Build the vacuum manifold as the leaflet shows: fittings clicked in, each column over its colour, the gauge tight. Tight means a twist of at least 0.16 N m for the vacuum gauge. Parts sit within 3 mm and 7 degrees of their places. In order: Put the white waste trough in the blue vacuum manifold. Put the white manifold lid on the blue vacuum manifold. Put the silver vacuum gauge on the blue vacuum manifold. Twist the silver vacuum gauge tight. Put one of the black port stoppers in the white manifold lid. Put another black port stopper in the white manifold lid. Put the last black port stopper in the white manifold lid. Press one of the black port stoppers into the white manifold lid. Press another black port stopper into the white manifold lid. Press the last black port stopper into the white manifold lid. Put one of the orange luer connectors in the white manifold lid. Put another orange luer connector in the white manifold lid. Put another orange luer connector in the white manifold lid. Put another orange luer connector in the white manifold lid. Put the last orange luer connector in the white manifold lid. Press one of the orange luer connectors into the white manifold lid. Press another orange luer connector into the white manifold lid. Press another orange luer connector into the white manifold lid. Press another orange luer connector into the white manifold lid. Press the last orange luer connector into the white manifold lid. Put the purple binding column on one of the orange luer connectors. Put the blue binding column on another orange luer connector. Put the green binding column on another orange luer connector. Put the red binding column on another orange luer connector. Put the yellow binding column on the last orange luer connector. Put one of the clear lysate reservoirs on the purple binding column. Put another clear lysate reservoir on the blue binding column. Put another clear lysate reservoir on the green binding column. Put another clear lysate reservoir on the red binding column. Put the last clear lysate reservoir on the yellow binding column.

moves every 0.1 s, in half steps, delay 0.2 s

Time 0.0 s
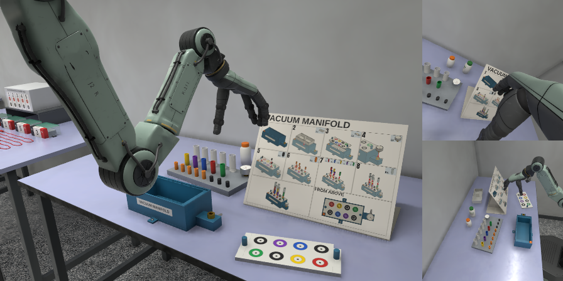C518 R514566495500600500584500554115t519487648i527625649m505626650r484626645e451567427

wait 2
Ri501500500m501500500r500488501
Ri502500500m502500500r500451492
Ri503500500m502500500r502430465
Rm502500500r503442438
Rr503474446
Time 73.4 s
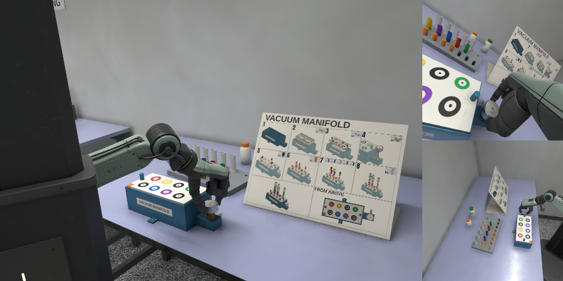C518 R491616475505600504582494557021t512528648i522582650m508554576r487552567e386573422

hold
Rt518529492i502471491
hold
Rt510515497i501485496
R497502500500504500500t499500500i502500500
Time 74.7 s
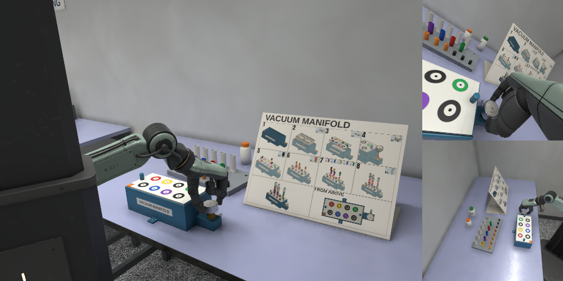C518 R491616475506600504584493554026t513525648i522587650m508554576r487552567e386573422

R500476500t503499500i499501500m500500506r500499506
R500468500i499499500m500499505r500500504
R500472500m500499504
hold
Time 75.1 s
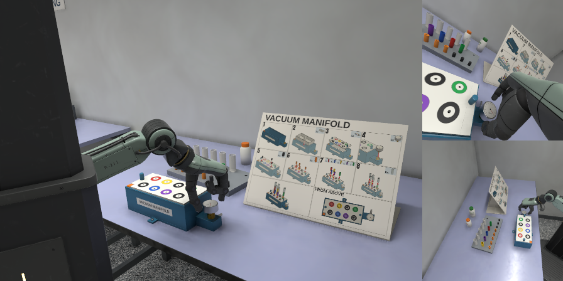C518 R491612475506600504584493554036t518519648i520594650m508554586r487548578e386573422

Rr500500501
Rm500500501
hold
R500494500t500503500i500497500
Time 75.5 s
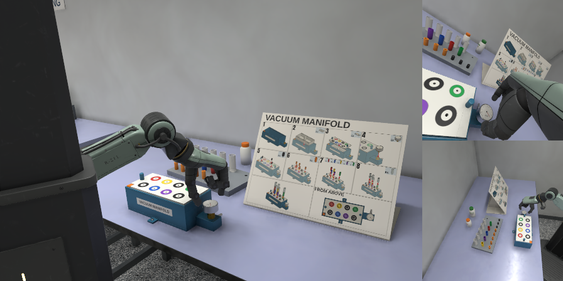C518 R491609475506600504584493554036t519518648i519594650m508553589r487549579e387573422

R500484500t500505500i500495500
R500478500
R500476500t500504500i500495500
R500480500
Rt500503500
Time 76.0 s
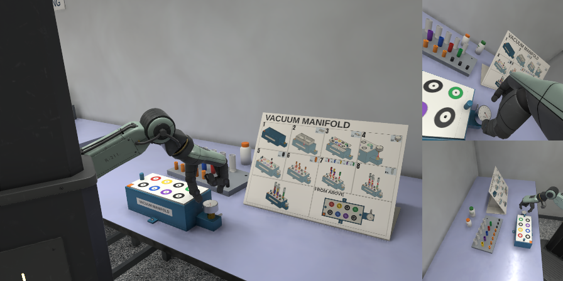C518 R491606475506600504584493554030t519522648i519590650m508553590r487549580e387573422

Rt501506500i501493499m500500499r500500499
Rt501499500i500499500m499500500r500499500
Rt500502500i500498500r500499500
R500496500t500498501i500503501m500500501r500500501
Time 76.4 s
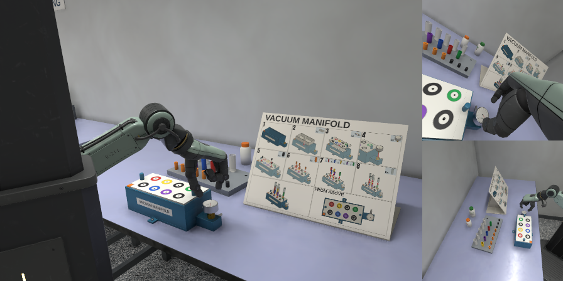C518 R491604475506600504584493554022t519527648i520584649m508553589r487549579e388573423

R500482500i500502500e501484501
R500466500t500499500e501466501
R500454500e503458500
R500452500e504460501
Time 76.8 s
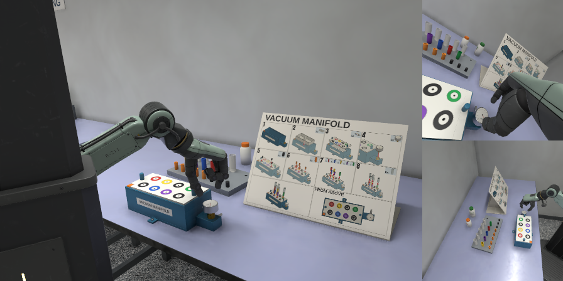C518 R491601475506600504584493554025t519526649i520586650m508553590r487548580e388569423

R500454500e504460501
R500460500e501460501
R500464500e500460500
R500476500e496462499
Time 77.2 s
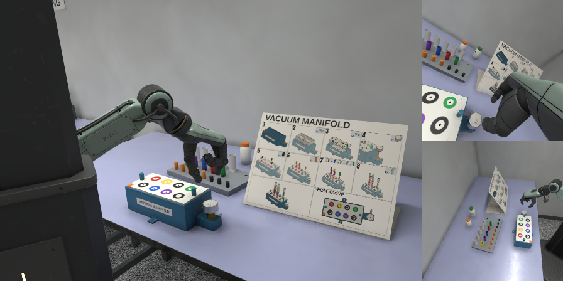C518 R491592475506600504584493554025t519526648i520586650m508553590r487548580e389563423

hold
hold
hold
hold
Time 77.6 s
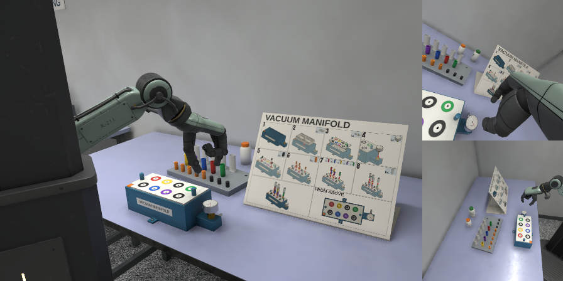C518 R491587475506600504584493554025t519526648i520586650m508553590r487548580e388556423

hold
R502506521500498500500t500503500i500499500
R506512544500496500500t500505500i500496500
R509518569500492500500
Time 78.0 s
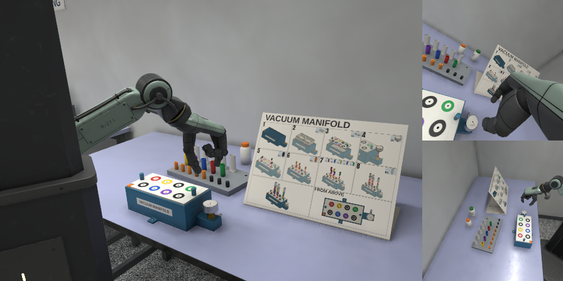C518 R491587477506600504584493554024t519526648i520586650m508553590r487548580e389556423

R511524587500490500500t500504500i500496500
R513526597500488500500t500503500i500496500
R513526600500486500500t500501500i500498500
R510528603501486501500t501512497i502488497m500500497r500500497
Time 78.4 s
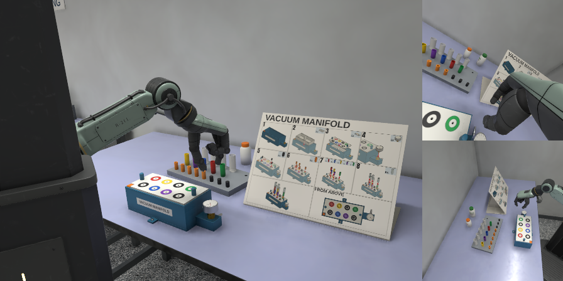C518 R494592495505600503580494560016t520532649i520581650m508553590r487548580e398556427

R512530604503488500500t500501500i500499500m499500500r500500499
R513534600501488499500t501508498i501492498m500500499r500500499
R513536594501488499500t499495502i499505502m500500501r500500501
R509536583503490500500t500505499i500495499m500500499r500501500
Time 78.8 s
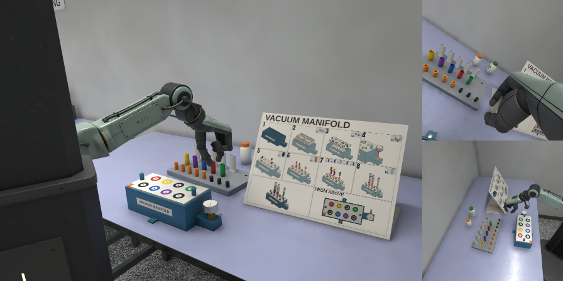C518 R496599517505600503573495568008t520537647i521575649m508552589r487548579e409555437

R506534569503490500500t499495501i499505501m500500501r500500501
R504534551
R504532534503496500500
R502528518
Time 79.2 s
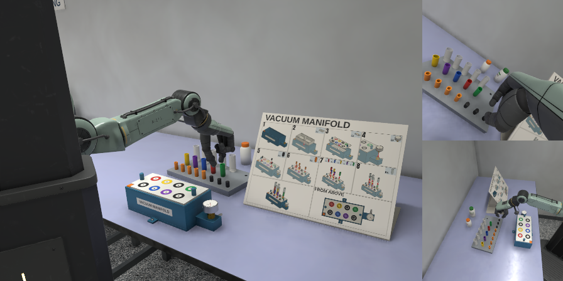C518 R498607533504600504569494573010t519535648i521577649m508553589r487548579e417552445

R500520506
R500510500
hold
hold
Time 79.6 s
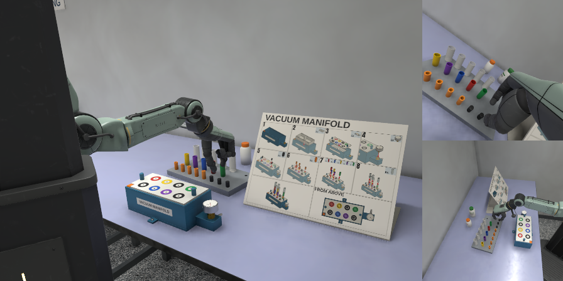C518 R498612535504600505568494573013t519534648i521579650m508553590r487548580e418552447

hold
R501518501
R501536501
R500544500500500497500
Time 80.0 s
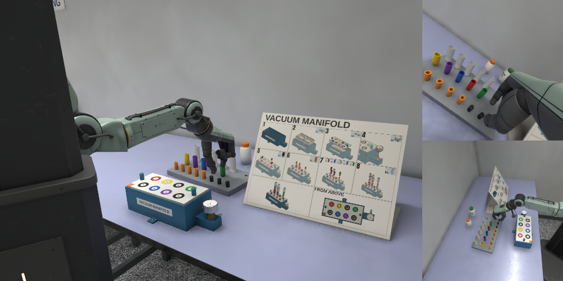C518 R498613535504600505568494573013t519534648i521579650m508553590r487548580e418552447

R500542500
R499534499
R500522500
hold
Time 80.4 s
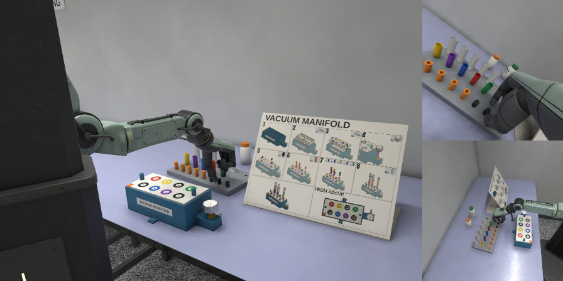C518 R499622536505600505568493573013t519534648i521579650m508553590r487548580e419551448

R500502500
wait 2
R499500499t500503500i500498500
Rt500507500i500495500
Rt500510500i501492500
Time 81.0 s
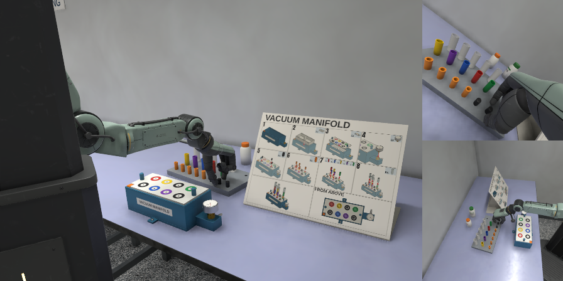C518 R499624536505600505568493573013t519534648i521579650m508553590r487548580e419551448

Rt500504500i500496500
Rt500503500i500496500
Rt500501500i500499500
Rt501507498i501493498m500500498r500500498
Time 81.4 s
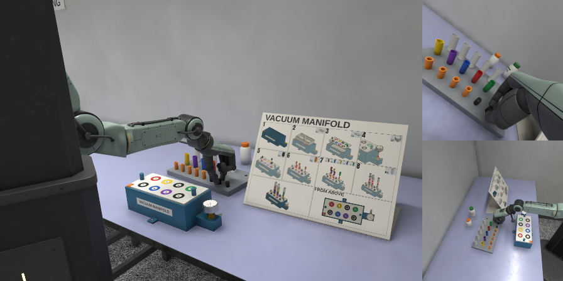C518 R499624535505600505568493573002t519541649i521572650m508553590r487548580e419551448

Rt501513496i502487496m500499496r500500496
Rt502515495i503486495
Rt502515495i503485495m500500496r500500496
Ri502486495m500500496r500500497
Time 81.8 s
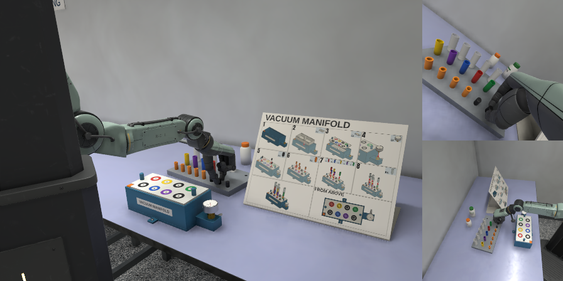C518 R499624535505600505568493573000t519543648i522570650m508552586r487548576e419551448

Rm500500496r500500497
R500500500m500500496r500501497
R500490500
R500472500m500500496r500501497
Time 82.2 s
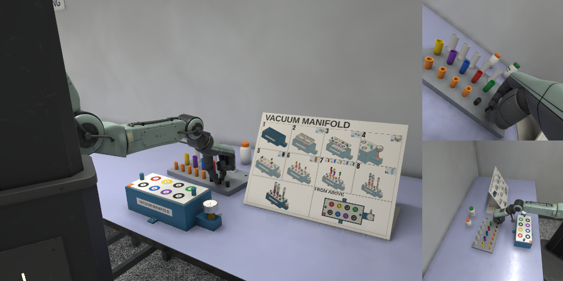C518 R499624535505600505568493573000t519543648i521570649m508552581r487549572e419551448

R494456489500498500500
R482444469m500501497r500501497
R470442450500496500500
R460450432499492501500
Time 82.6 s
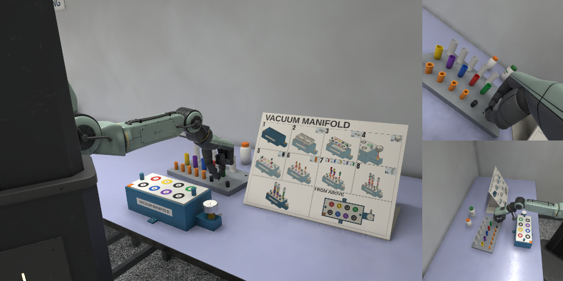C518 R497615532506600505567492574000t519543648i521570649m508553577r487550569e415553444

R455458419499490501500m500501499r500501499
R452464414500492500500
R451468412500492500500
R449472414499492501500
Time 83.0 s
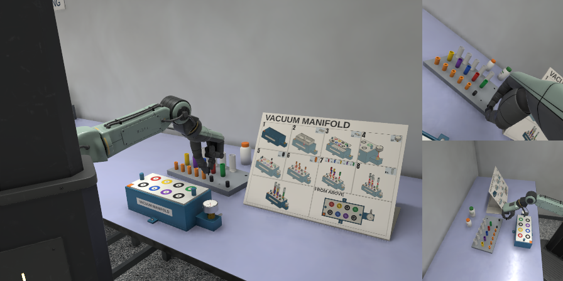C518 R487605516506600506563492578000t519543648i521570649m508554576r487551567e403556431

R451476415499492501500
R454482418499492501500
R457488423499492501500
R461494433499492501500
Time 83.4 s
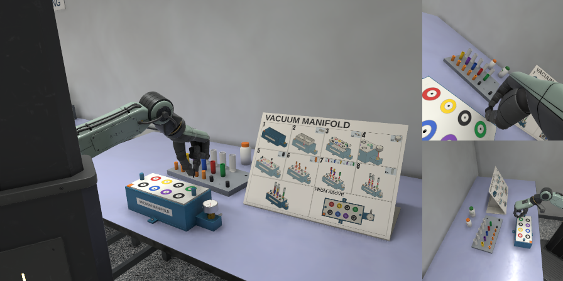C518 R477599497505600507558492581000t519543648i521570649m508554576r487551567e388556421

R470504447
R479516461499498501500
R487522476
R495520490
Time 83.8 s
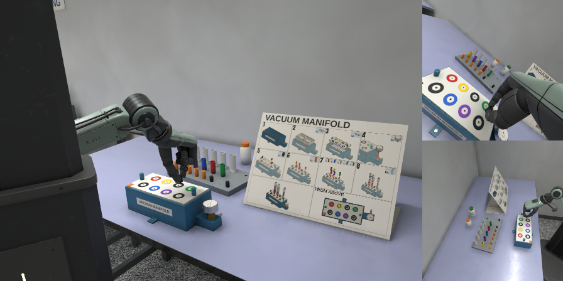C518 R470599485505600507554492583000t519543648i521570649m508554576r487551567e378554417

R500514497
hold
hold
hold
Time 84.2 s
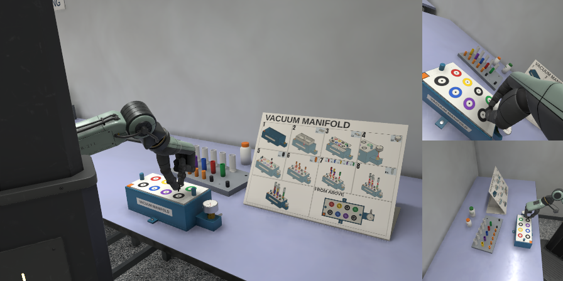C518 R469602484505600506554492584000t519543648i521570649m508554576r487551567e376554417

R497506497499500499500
R498512496
R500514497
R501510499
R500508500
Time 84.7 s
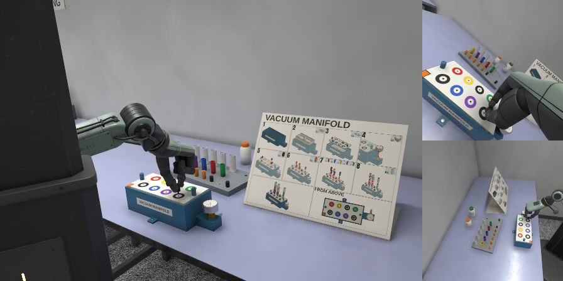C518 R469604483505600506554493584000t519543648i521570649m508554576r487551567e376554416

R500508500
R499510499
R499510499
R500508500
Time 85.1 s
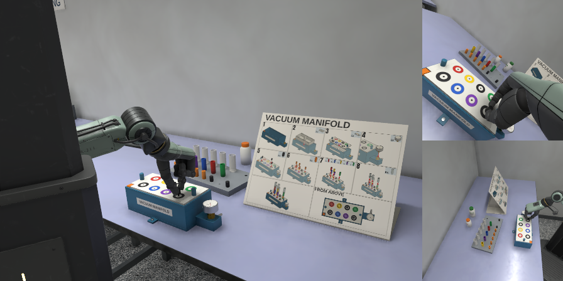C518 R469606483505600506554493584000t519543648i521570649m508554576r487551567e376554416

hold
hold
R500502500t502511497i502489497
Rt501504499i501496499
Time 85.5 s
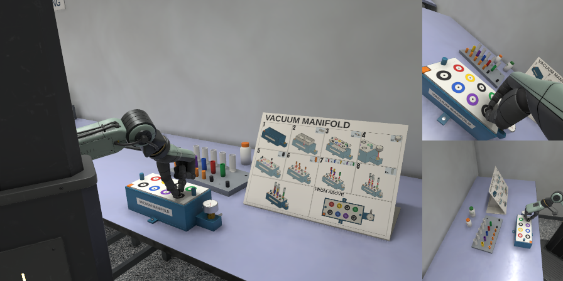C518 R469607483505600506554492584000t519543648i521570649m508554576r487551567e376554416

Rt500499500i500501500
hold
R500500500t500499500
R500498500t500499500i500501500
Rt500497500i499503500
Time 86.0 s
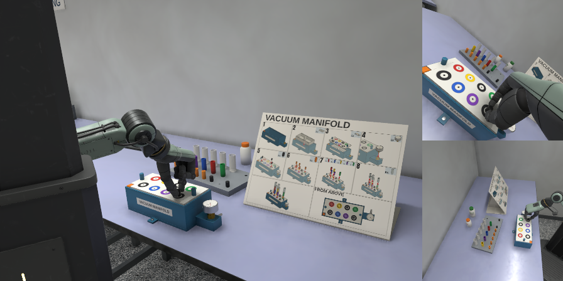C518 R469607483505600506554493584003t519541648i521572650m508554576r487551567e376554416

R500494500t500493500i499507500m500499503r500499504
R500478500m500498505r500497507
R502464504i499503500m500499509r500498509
R515454519500502500500m500501506r500499507
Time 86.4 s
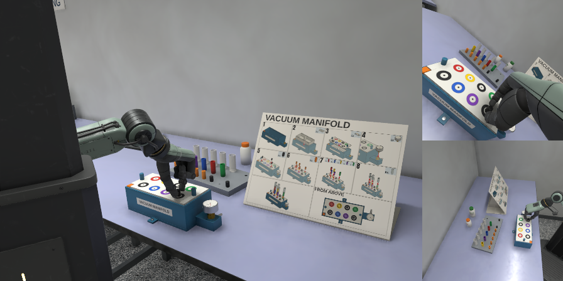C518 R469607483505600506554493584007t519538648i521575650m508554577r487551568e376554416

R531452537500504500500m500500504r500500505
R547476558500508500500m500500503
R557504573500510500500r500500502
R562518580500510500500m499500503
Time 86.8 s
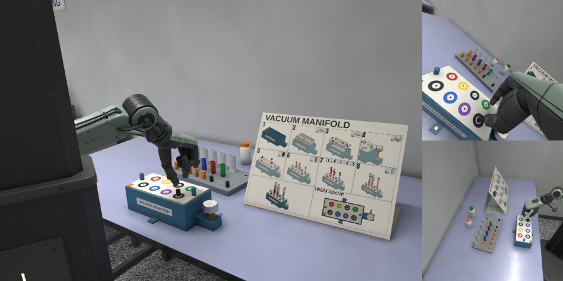C518 R473597489506600506556492582013t519534648i520579650m508553585r487549578e385555419

R563522579500512500500m499500503
R563522579501512501500
R563522579503512500500
R560524576501512499500
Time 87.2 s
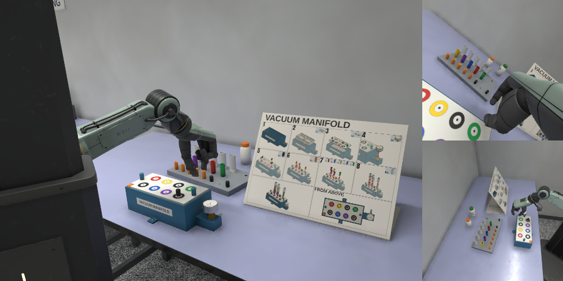C518 R485600504505600504562494578012t519534648i520579650m508552588r487549580e397556426

R556526569501510499500
R547530558501508499500
R538534547501508499500
R525536532501506499500
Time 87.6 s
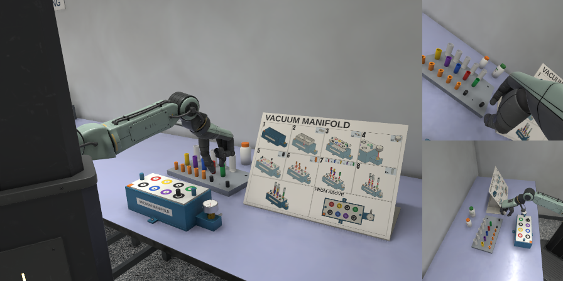C518 R500606523505600504569494572012t519534648i520579650m508552589r487549580e415553441

R513536518
R506530505501502499500
R503520500
R500510500
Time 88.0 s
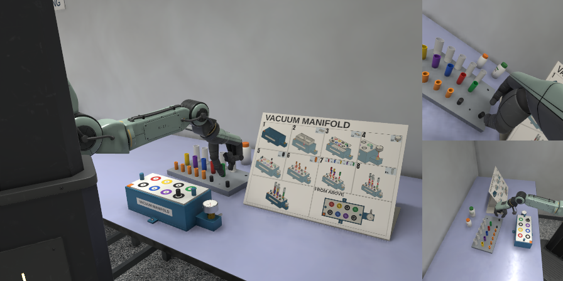C518 R505614529505600504572494569013t519534648i520579650m508552589r487549580e419552446

hold
hold
hold
R501514499
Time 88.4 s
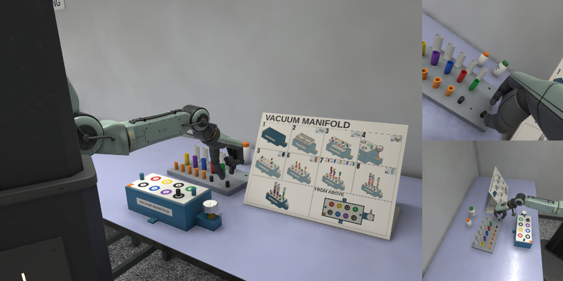C518 R505616529505600505572493569013t519534648i520579650m508552589r487549580e419552446

R501526499
R501528499
R501526499
R500522500
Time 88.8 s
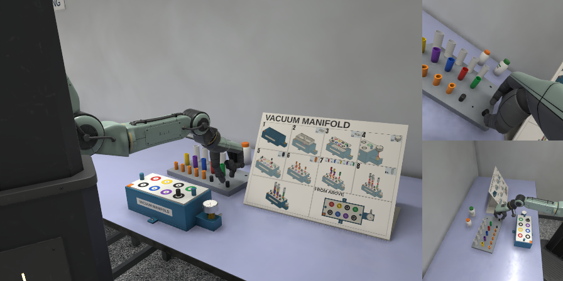C518 R505620529505600505572493569013t519534648i520579650m508552589r487549580e420551446

R500516500
hold
hold
hold
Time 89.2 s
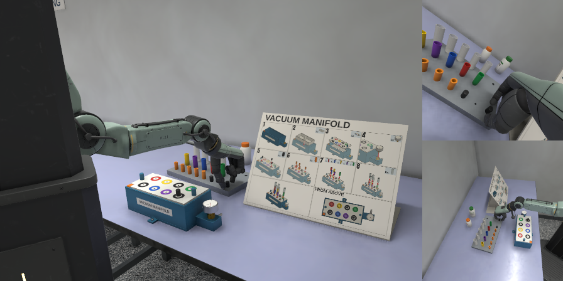C518 R505624529505600505572493569013t519534648i520579650m508552589r487549580e420551447

hold
Rt500502500i500497500
Rt501506500i501494500
Rt500509500i501491500
Rt500502500i500498500
Rt500507498i501493498m500500498r500500498
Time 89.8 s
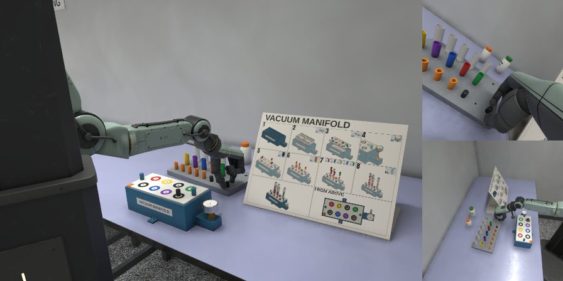C518 R505624529505600505572493569007t520538648i521575650m508552589r487549580e420551446

Rt500501499i500497499m501500500r500499500
Rt501507498i502491498m500500498r500500498
Rt501513497i502486496m500500496r500500496
Rt502515496i503486495
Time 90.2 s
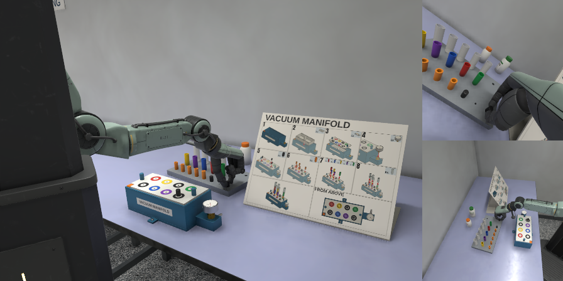C518 R505624529505600505572493569001t519541648i521571649m508553588r487548579e420551446

Ri502486495m500500496r500500497
Rt502515495m500500496r500500497
Rm500500496r500500497
Rm500500496r500501497
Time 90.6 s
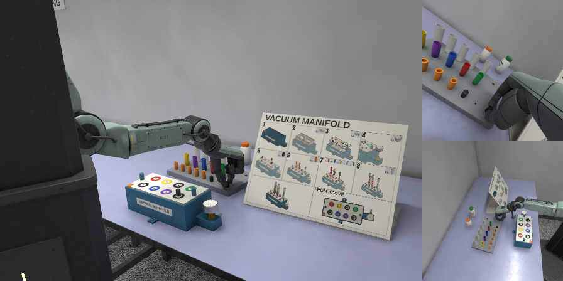C518 R505624529505600505572493569000t519542648i522569650m508553584r487548575e420551446

R499490501m500500496r500501497
R499470501
R490456496500494500500m500501497r500501497
R471452490499484501500
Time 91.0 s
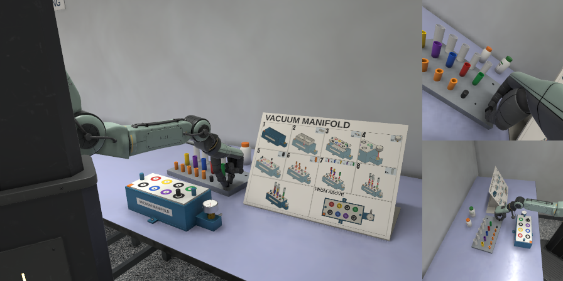C518 R505622529505600505572493569000t519542648i522569650m508553578r487549570e420551446

R459456486499474501500
R454466484500466500500m500500499r500502499
R451474484500462500500
R450480483500462503500
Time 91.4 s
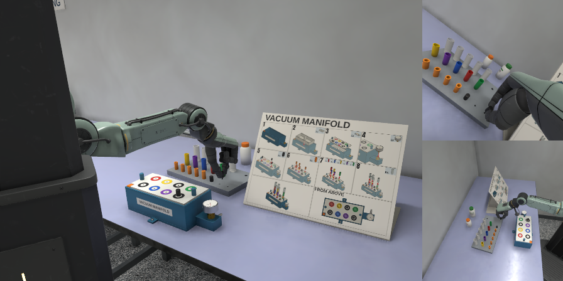C518 R499612527505600505561493579000t519542648i522569650m508554576r487550568e415553441

R450482483500462503500
R450482483500462500500
R450484483500462500500
R450486483500462503500
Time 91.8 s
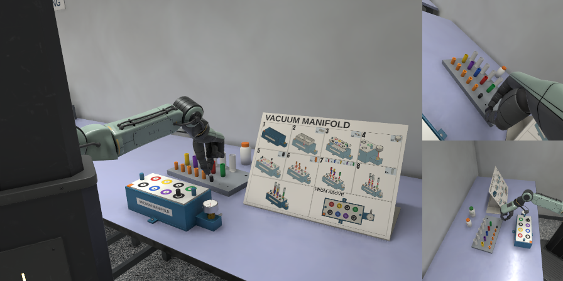C518 R489608524503600506540493591000t519542648i522569650m508554576r487552567e412554438

R450486483500462503500
R450486483500462503500
R449488482499462501500
R449488482499462501500
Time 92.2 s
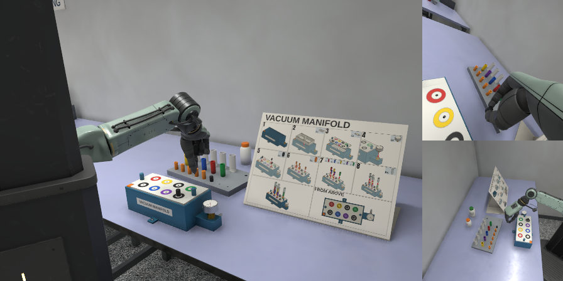C518 R478604520502600507512493599000t519542648i522569650m508554576r487552567e409555435

R447488483500462503500
R449488485500462503500
R449490485499462501500
R447490483499462501500
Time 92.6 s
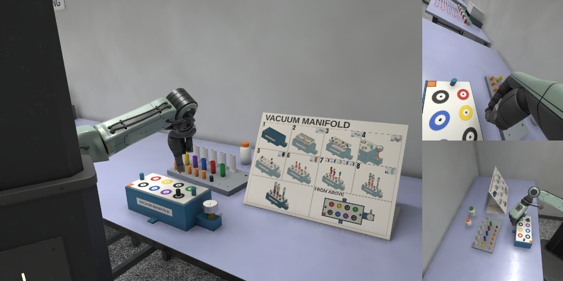C518 R465601515499600507480493598000t519542648i522569650m508554576r487552567e406555433

R447492483499462501500
R447494483499462501500
R447496483500462503500
R447500483500462503500
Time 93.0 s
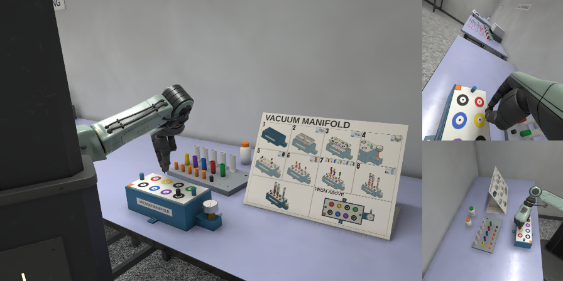C518 R453599512498600506453493588000t519542648i522569650m508554576r487552567e405556432

R451506484499468501500
R459514486499478501500
R470520491499488501500
R486520495
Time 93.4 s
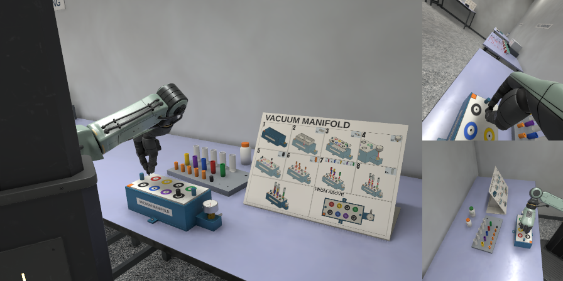C518 R442599508496600506433493574000t519542648i522569650m508554576r487552567e403556431

R496514499
R500506500500500503500t503515495
hold
R500498500500500500500
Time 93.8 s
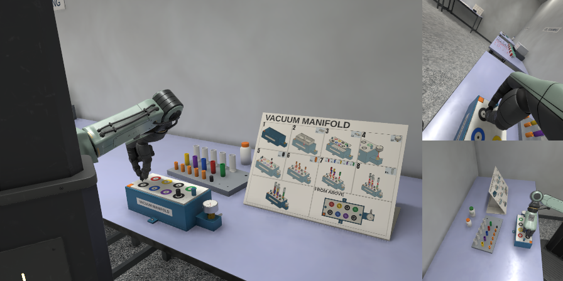C518 R439603507496600505430493571000t519542648i522569650m508554576r487552567e402556430

hold
R500500500
R501504501
R501506501499500499500
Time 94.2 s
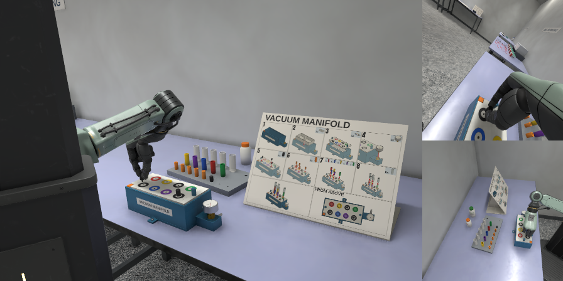C518 R439603507495600505430493571000t520542648i522569650m508554576r487552567e402556431

R501508501
R501508501
R500508500501500499500
R500510500
